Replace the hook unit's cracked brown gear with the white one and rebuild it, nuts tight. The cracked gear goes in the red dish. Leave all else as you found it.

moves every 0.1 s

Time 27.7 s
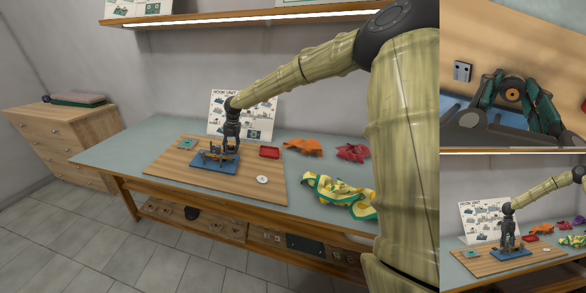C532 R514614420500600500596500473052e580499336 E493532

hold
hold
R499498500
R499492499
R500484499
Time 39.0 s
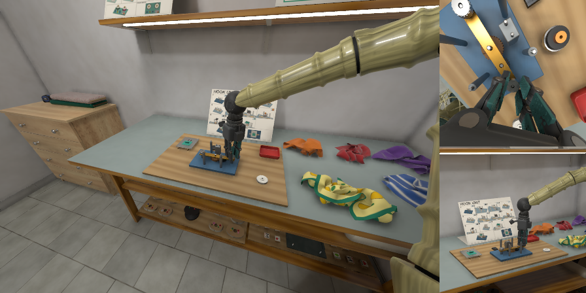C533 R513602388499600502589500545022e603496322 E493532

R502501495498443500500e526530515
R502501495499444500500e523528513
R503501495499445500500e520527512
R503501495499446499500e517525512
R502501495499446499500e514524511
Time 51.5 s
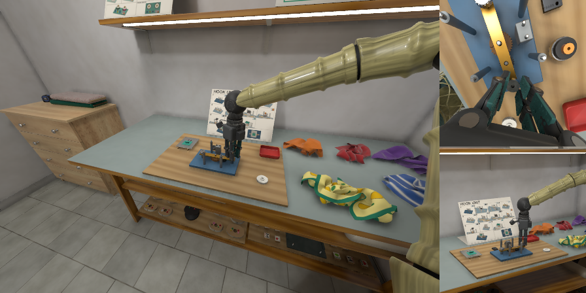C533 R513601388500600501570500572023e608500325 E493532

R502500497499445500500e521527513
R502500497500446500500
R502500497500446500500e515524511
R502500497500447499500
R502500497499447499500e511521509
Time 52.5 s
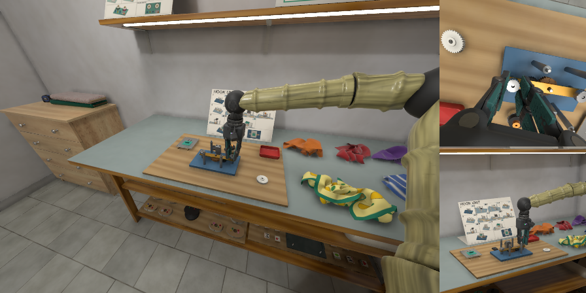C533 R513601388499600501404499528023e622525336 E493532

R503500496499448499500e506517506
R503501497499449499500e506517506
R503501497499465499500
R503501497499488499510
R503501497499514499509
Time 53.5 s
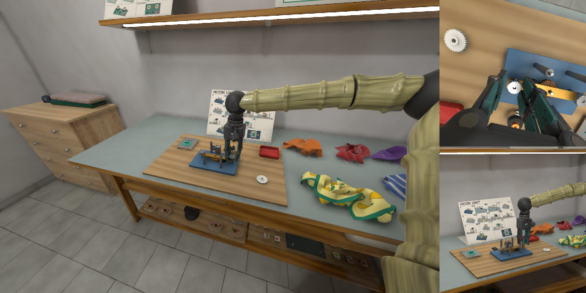C532 R514602388499600500410499543032e621523335 E493532

R500500499499554499500
R500500499500554499500e490480492
R500499500500553499500
R500499499499553499500e489479492
R499499499499554500500
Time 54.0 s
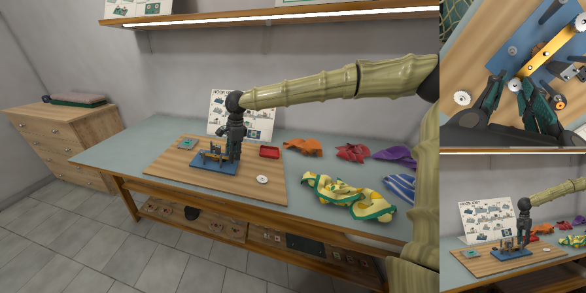C532 R514601388499600500479500598032e616513331 E493532

R499500500500554500500e486477490
R499499499500554499500
R499499499499555499500e481475488
R499499500499555500500
R499500501500556500500e477474487
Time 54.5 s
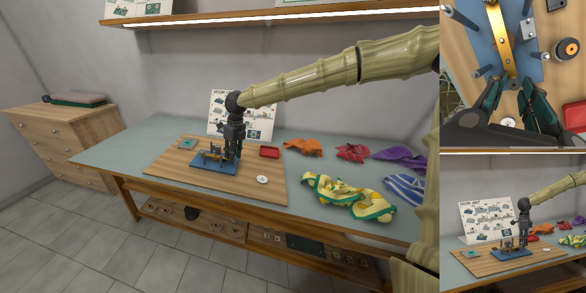C532 R514602387499600500581501559032e607499324 E493532

R499499500500557499500
R499499500499558499500e469472484
R499499500500558499500
R499500501500559500500e463473483
R499499500500558500500
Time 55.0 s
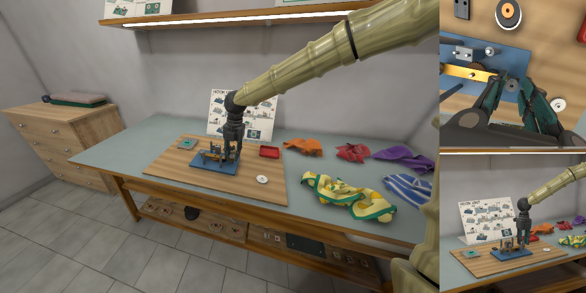C533 R513602388500600500593500464032e589483315 E493532

R499500501500558499500e457476482
R499500501500558499500
R499500501500558500500e452480481
R499499500500558500500e450483482
R499499500500558500500e448487482
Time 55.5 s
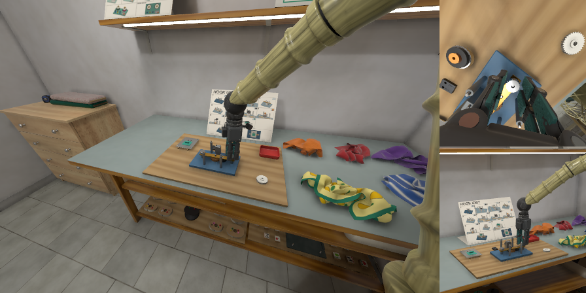C532 R513602388500600500498500400032e563472305 E493532

R499500501500559499500e446490482
R499500501501544499500
R500500500501521500500
R500500499500505500500
hold
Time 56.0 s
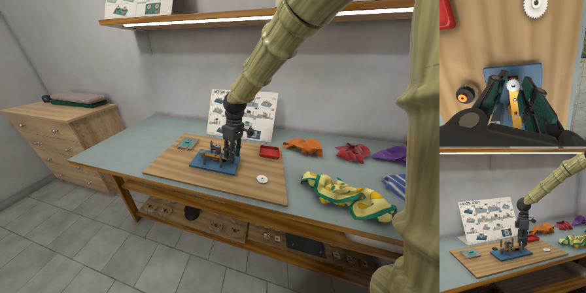C532 R513602388501600501438501422032e546469300 E493532

hold
hold
R501500500500475500487e526502508
R501500499500450500500
R502500499500442501500e556511518
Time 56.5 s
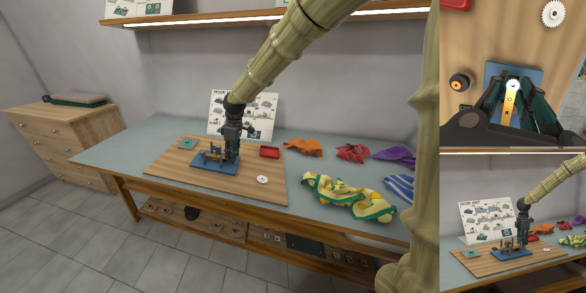C532 R513602388501600501471501404023e556470302 E493532

R501500499499442500500
R501500499499442500500e553518520
R501500499500442501494
R501500499500442501500e551525520
R501500498500442500500
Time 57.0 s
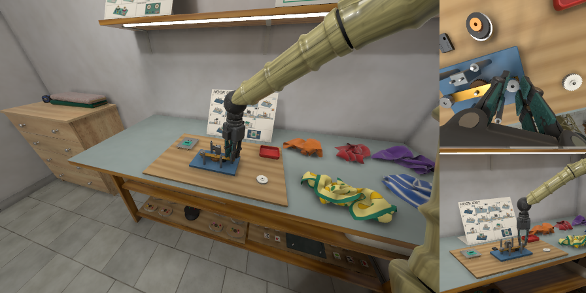C532 R513601388500600501573500432023e583480313 E493532

R501500498499442501500e544529519
R502500498499442501500
R502500498499441500500e538531519
R502500498500442500500
R502500497500443500500e529530515
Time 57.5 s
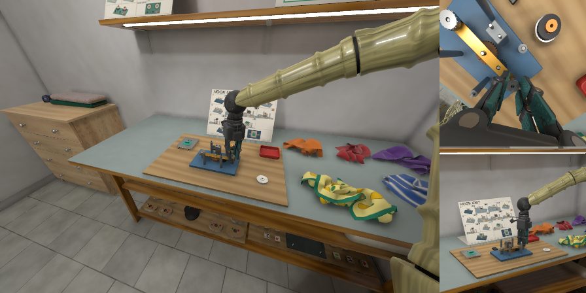C533 R513601388500600501597500526023e604496322 E493532

R502500497500444500500
R502500497499444500500e522528513
R502500497499445500500
R502500497499446500500e517525512
R502500497499447499500
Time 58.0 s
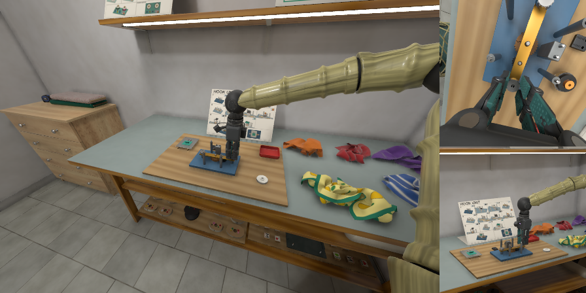C533 R513601388499600501514499599023e615510329 E493532

R502500497500447499500e512522510
R502500497500447500500
R502500497499447500500e511521508
R502500497499446499500
R503500496500447499500e508519507
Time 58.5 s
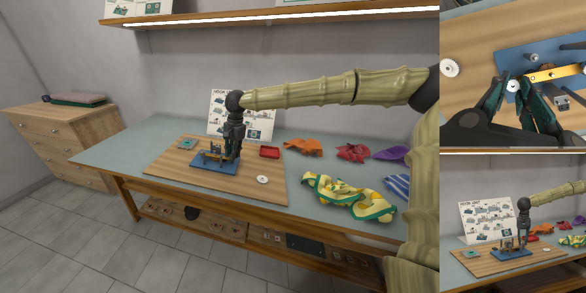C533 R513601388499600501423499564023e620521334 E493532

R503500496500448499500e508519507
R503501496499447499500e507518507
R503501496499447499500e506518507
R503501496499449499500e505516506
R503501496499465499500
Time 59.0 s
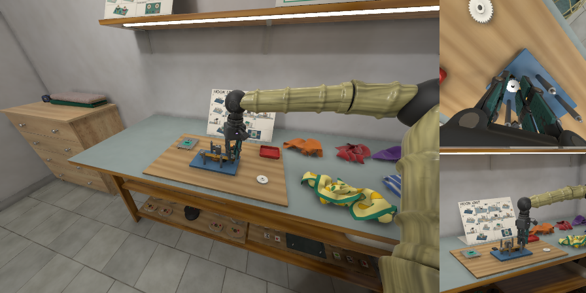C533 R513601388498600501405499470023e624531338 E493532

R503501497499486499500
hold
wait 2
R503499497
R503496497
R500499499500500500500
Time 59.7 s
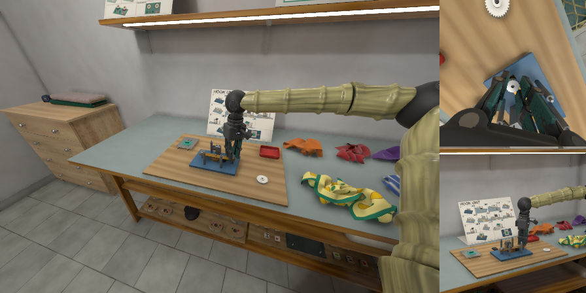C533 R513601388498600501409499458023e624532338 E493532

hold
hold
hold
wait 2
R501500499500501500510
R501501499500505500500
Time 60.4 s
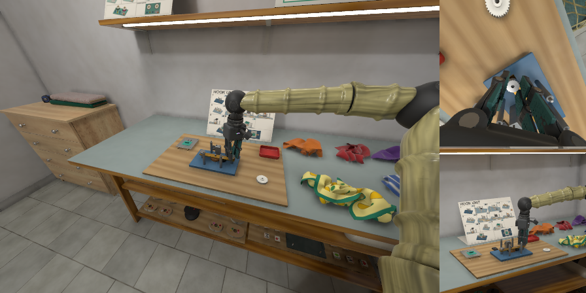C532 R513601388498600502409499458026e625532338 E493532

R500501499499523500500
R498501500498542500500e495489497
R498500500499550500500
R500499500499552500500e494484494
R500499499499553500500
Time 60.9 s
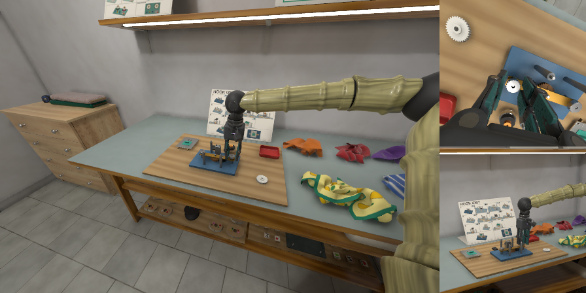C533 R513601388498600501402498520033e622525336 E493532

R499500499499552500500e494484494
R499499500499552500500
R500500500499552501500e492482493
R499499500499552501500
R499499499499552500500e490481492
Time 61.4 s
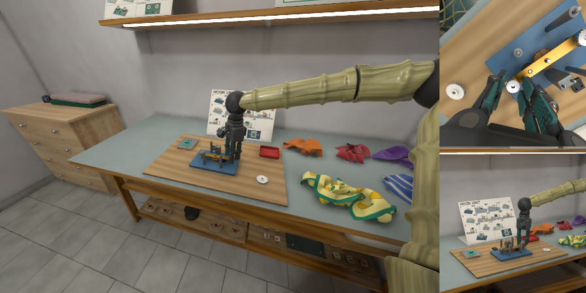C532 R513602388498600501464498593033e618515332 E493532

R499499500499552500500
R499500500499552500500e488479491
R500499500499553500500
R500499500499549500484e486479490
R499499499499530500500
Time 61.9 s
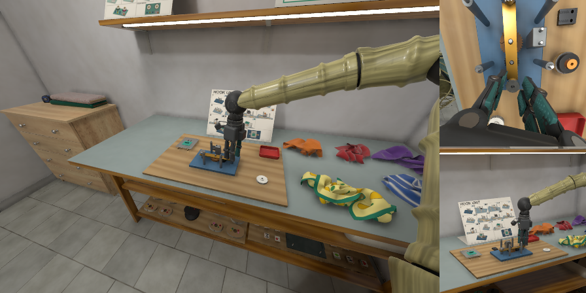C532 R513601388498600501565500576031e611504327 E493532

R500500500500506500500
R500500500501478500500
R500500500501456500500e515521509
R500500500501447500491
R500500499501445500500e515524511
